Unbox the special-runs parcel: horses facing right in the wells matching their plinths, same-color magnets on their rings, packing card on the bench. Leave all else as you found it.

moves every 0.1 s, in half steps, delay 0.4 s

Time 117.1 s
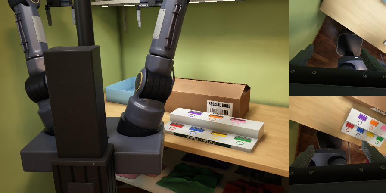C517 R508521588500600500600500491110e529485517 L398516610500600500600500491110e386488539

B503498507
hold
hold
R499498498
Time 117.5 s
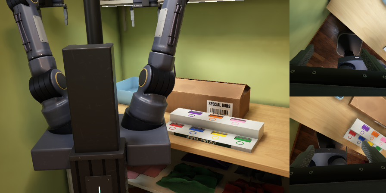C517 R500521601500600500600500503110e530485532 L389516610500600500600500503110e385488538

hold
hold
hold
hold
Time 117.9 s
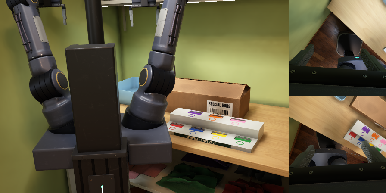C517 R499521602500600500600500504110e530485534 L388516610500600500600500504110e385488538

R529526503504506500460
R559554510512514501460
R576570512515518499460
R582574514515518499500
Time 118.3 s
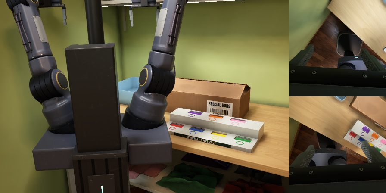C517 R499521602500600500600500504110e530485534 L388516610500600500600500504110e385488538

R580574514515518499460
R580572514515518499460
R579572513517518498460
R582574514516518496460
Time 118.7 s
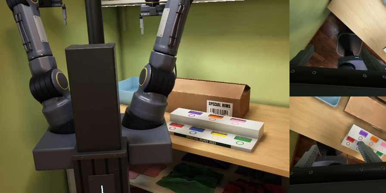C517 R514534605501600509600500493080e535485525 L388516610500600500600500504110e385488538

R582574514516518496460
R580572514516518496471
R579570513515518494500
R581572512513518495500
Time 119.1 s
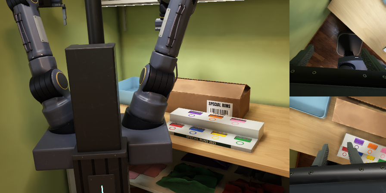C517 R531551609504598520598500479029e537485520 L388516610500600500600500504110e385488538

R581572512513518495500
R583572513515518494500
R582572514516518492500
R580572514514518493500
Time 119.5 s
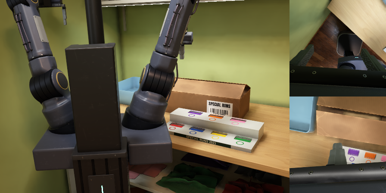C517 R546565612510596528595500468000e538486520 L388516610500600500600500504110e385488538

R579570513512518493500
R569560511512516493500
R541534505
R513512500504504498500
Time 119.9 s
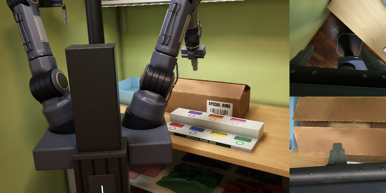C517 R566583615519591537589500454000e539487529 L388516610500600500600500504110e385488538

hold
hold
hold
hold
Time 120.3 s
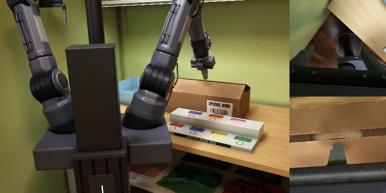C517 R576591617524588540585500448000e540489536 L388516610500600500600500504110e385488538

R499496498
hold
hold
hold
R506518508
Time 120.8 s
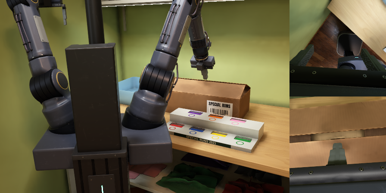C517 R575591617524588540585500447000e540489537 L388516610500600500600500504110e385488538

R513536520
R517546527
R518538529499500498500
R522516534
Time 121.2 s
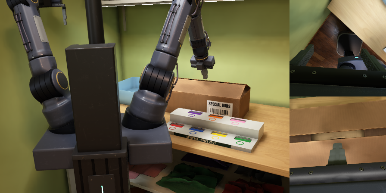C517 R575591617524588540585500447000e540489536 L388516610500600500600500504110e385488538

R526490541
R530464545
R533448550
R537446557
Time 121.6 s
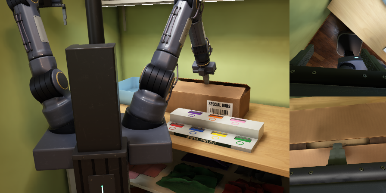C517 R580600625525589539585499447000e543495548 L388516610500600500600500504110e385488538

R538456564498500501500
R542476566
R543490570498500501500
R544508567498500501500
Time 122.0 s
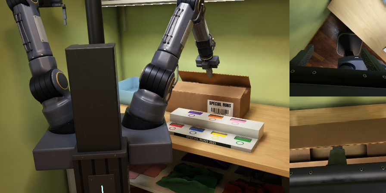C517 R586592634525588539585499447000e545497550 L388516610500600500600500504110e385488538

R543522568499500503500
R538540559
R532554553500500500500
R525558539498500501500
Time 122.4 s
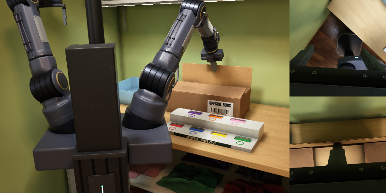C517 R595588649524590538585499447000e549505559 L388516610500600500600500504110e385488538

R518556525
R508532511
R501510502
hold
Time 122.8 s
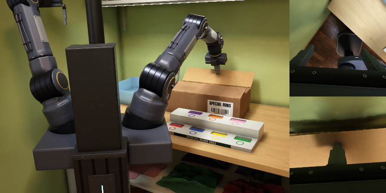C517 R603598661522590536585500447000e554521572 L388516610500600500600500504110e385488538

hold
R499496498
hold
R489486488495500503500
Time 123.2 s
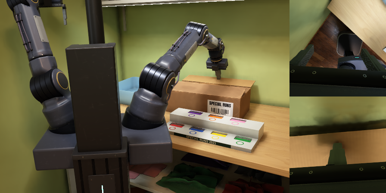C517 R604605664522591536585500447000e555529576 L388516610500600500600500504110e385488538

R474464468484500508500
R455456454473500517500
R436470448464500521500
R419492445459500526500
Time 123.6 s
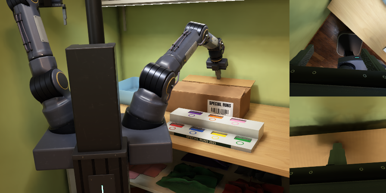C517 R604604664522591536585500447000e555529576 L388516610500600500600500504110e385488538

R407504443454500529500
R407508443454500529500
R413508446459500526500
R436504459472500519500
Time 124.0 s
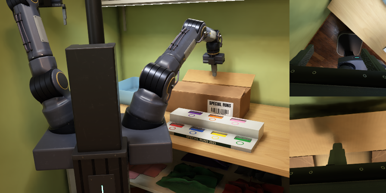C517 R594598655510598516585499447000e553526576 L388516610500600500600500504110e385488538

R468500478485500510500
hold
hold
hold
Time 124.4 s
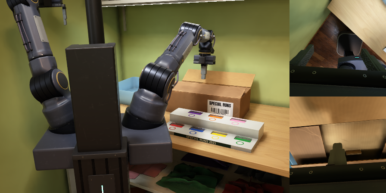C517 R575600643490598484585500447000e549530581 L388516610500600500600500504110e385488538

hold
hold
R496498497
hold
R498498496
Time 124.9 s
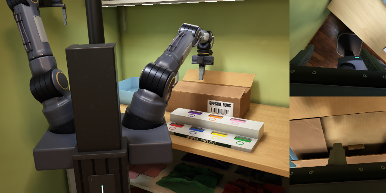C517 R574600642489598482585500448000e549531582 L388516610500600500600500504110e385488538

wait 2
R494516489
R487532480
R483536473
R482530471502500499500
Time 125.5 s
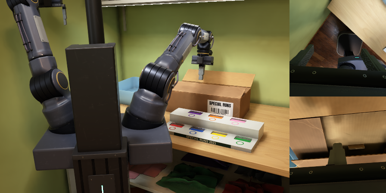C517 R574600642489598482585500448000e549531582 L388516610500600500600500504110e385488538

R481522469
R482506471
R485482476
R487458480
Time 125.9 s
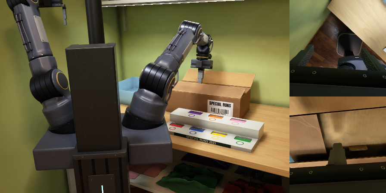C517 R572605639489598482585500448000e549527580 L388516610500600500600500504110e385488538

R485442476
R480434466
R473436453502500499500
R469446449505500497500
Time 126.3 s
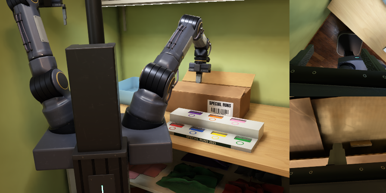C517 R568607634489598483585500448000e549520575 L388516610500600500600500504110e385488538

R465456442510500493500
R463466438513500491500
R459478436514500493500
R459490436514500493500
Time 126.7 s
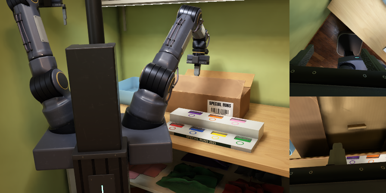C517 R564593626490598484585500448000e545506563 L388516610500600500600500504110e385488538

R459504436515500490500
R460514437517500489500
R467524445515500490500
R474526455512500493500
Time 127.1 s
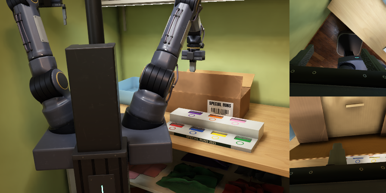C517 R557587615495600492585500448000e542495550 L388516610500600500600500504110e385488538

R484518474
hold
hold
R501498497
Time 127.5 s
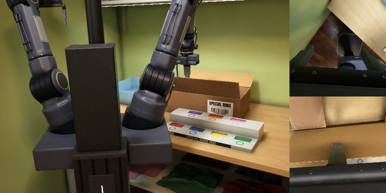C517 R549590602503600504585500447000e539488534 L388516610500600500600500504110e385488538

R503496501
R516488521
R530482545498500501500
R543486561498500505500
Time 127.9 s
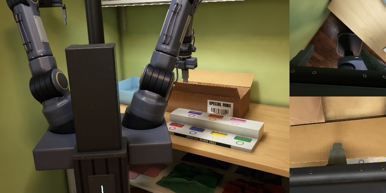C517 R547592599504600507585500448000e539488532 L388516610500600500600500504110e385488538

R550496569501498511500
R551512566510498524500
R549526563517500536500e556546545
R549536558522500542500
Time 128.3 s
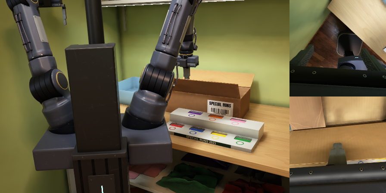C517 R550590604504600507585500448000e540489535 L388516610500600500600500504110e385488538

R550540557522498542500
R545538551520498539500
R538532543517500532500
R521516523511500517500
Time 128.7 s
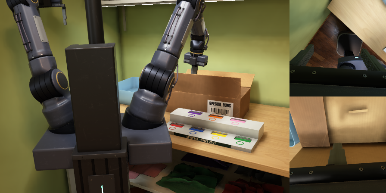C517 R560593618487598512584517449000e547496547 L388516610500600500600500504110e385488538

R505502504505500506500
R496496497
hold
hold
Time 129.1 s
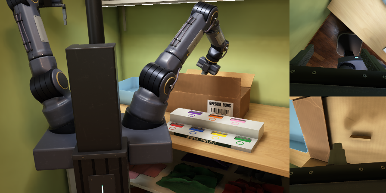C517 R570601630460588525575547454000e561511555 L388516610500600500600500504110e385488538

hold
R488518507
R475538513497500499500
R468548517
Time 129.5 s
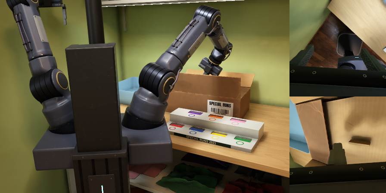C517 R571601631457586527574550455000e563513555 L388516610500600500600500504110e385488538

R467542519
R465528519
R466510518
R476502510
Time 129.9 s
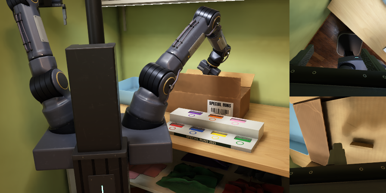C517 R569606632457587526574550455000e563515557 L388516610500600500600500504110e385488538

R490496503
R494478501
R491456505
R481440510
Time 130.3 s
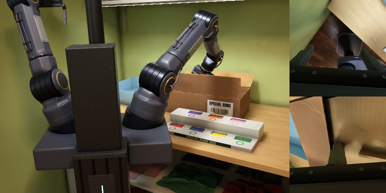C517 R562612636458587526574549454000e561517561 L388516610500600500600500504110e385488538

R468432517
R456434523
R446438531
R439450534
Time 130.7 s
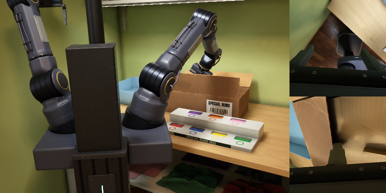C517 R560608638458587525574549454000e560515561 L388516610500600500600500504110e385488538

R436462538
R433478540
R431492541
R431510541
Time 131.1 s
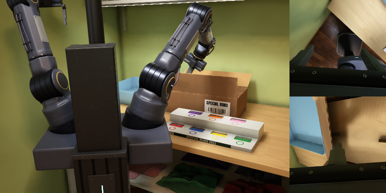C517 R552594643458587525574549454000e554510560 L388516610500600500600500504110e385488538

R433526540
R441542533
R447554528
R463558520
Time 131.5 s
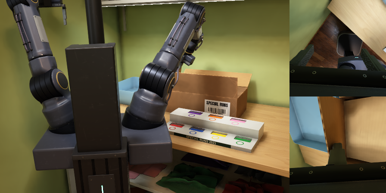C517 R538590652458587525574549454000e548509565 L388516610500600500600500504110e385488538

R473554514
R488532507
hold
hold
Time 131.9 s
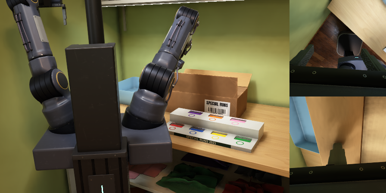C517 R525598659458587525574549454000e544514573 L388516610500600500600500504110e385488538

hold
hold
hold
hold
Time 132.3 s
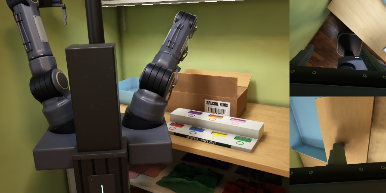C517 R521606662458587525574549454000e543518577 L388516610500600500600500504110e385488538

R501498497
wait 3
R518470486494500489500
R540446472488500477500
R565448457481500469500
R586474444477500465500
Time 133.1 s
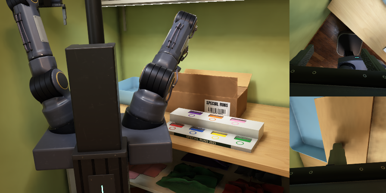C517 R521606662458587526574549454000e543518577 L388516610500600500600500504110e385488538

R597494440476500463500
R602506435477500460500
R600512436478500462500
R598512437476500463500
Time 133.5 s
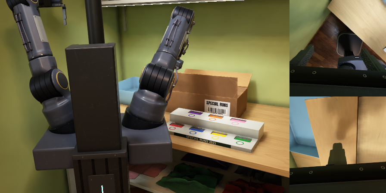C517 R529598656470594518580535451000e539512574 L388516610500600500600500504110e385488538

R600510436476500463500
R601510434476500463500
R599508434479500464500
R600508436478500462500
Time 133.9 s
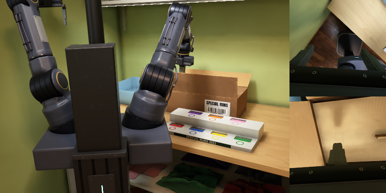C517 R553599642501600500585500447000e536508572 L388516610500600500600500504110e385488538

R586506444479500468500
R572504453483498473500
R543500470491500482500
R514498488496500493500
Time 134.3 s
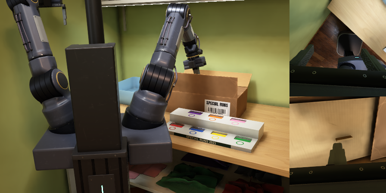C517 R572600630524596485582472449000e535508573 L388516610500600500600500504110e385488538

R499498498
hold
hold
hold
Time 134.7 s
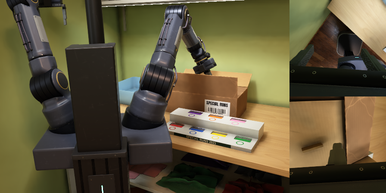C517 R587602621542587474574451454000e534510575 L388516610500600500600500504110e385488538

hold
R497500499
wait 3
R508518494
R516538487500498500500
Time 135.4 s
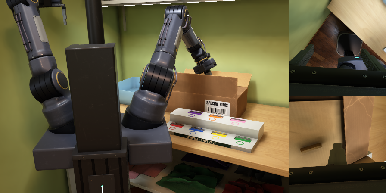C517 R587602621542587474574450455000e534510575 L388516610500600500600500504110e385488538

R523546483
R526540482499498498500
R530526480
R530510480500498500500
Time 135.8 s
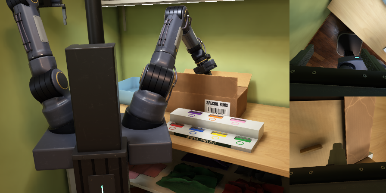C517 R588605620542587474574450455000e534511575 L388516610500600500600500504110e385488538

R520500487
R508494494
R504476495
R510456493
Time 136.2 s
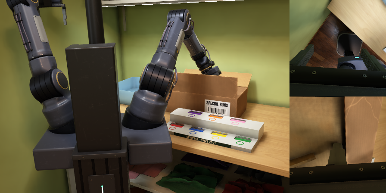C517 R595612616543586474575450456000e538515577 L388516610500600500600500504110e385488538

R519440485
R532432479
R541434471
R550440467
